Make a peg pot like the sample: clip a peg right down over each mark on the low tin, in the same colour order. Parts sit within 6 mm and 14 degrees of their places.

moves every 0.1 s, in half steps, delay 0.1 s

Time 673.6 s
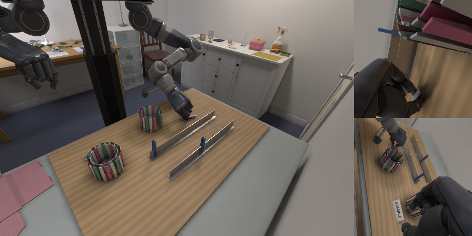C538 R407556356500600500600500507014t515526624i515568625m507544574r490541566l479539559e309522372 L514613397552584513468505595000t514463624i516444626m507457571r490459564l479461558e522562481

L500502504i502513496m500500497r500500497l501499497
L500498504
L502494504m500500497r500500497l500500498
L502488504t501492498i502511496m500500497l500500498
L499482503t501495499i501507498m500500497r500499497l500500498
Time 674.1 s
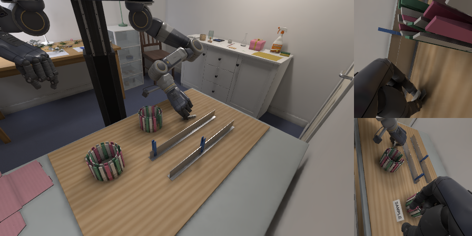C538 R407556356500600500600500507014t515526624i515568625m507544574r490541566l479539559e309522372 L514612398552585514468505594000t514464624i516445626m507456567r490459560l479460554e522562481

L498478501t501495499i501505498m500499498r500499499l500499499
L498476501t502493498m500499500
L499472503m500500502r500500501l500500501
L499460503
L501450502501500502500e511482491
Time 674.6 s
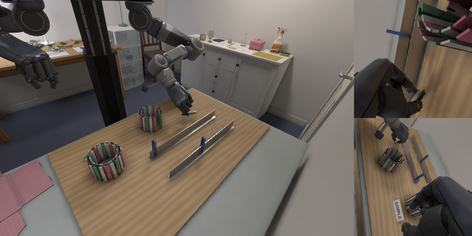C538 R407556356500600500600500507014t515526624i515568625m507544574r490541566l479539559e309522372 L514605398551585514468504594000t514464624i516444626m507456567r490459559l478459553e523561481

L498456501501502506500e511482500
L496468502496504510500e504486516
L493482505493508518500
L493492505492512527500
L493496503492514532500
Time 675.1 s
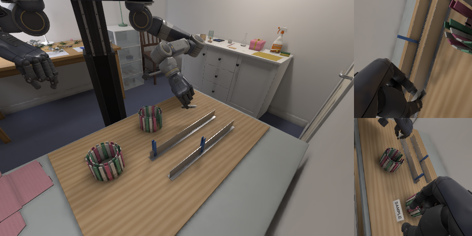C538 R407556356500600500600500507014t515526624i515568625m507544574r490541566l479539559e309522372 L512597398539592508473504596000t514464624i516444626m507456567r490459559l478460554e524556488

L491498504493514534500t501494498i501507498r500500501l501500501
L491498504493514534500i501506498
L491498504493514535500
L491498504493514535500
L490498502493514535500
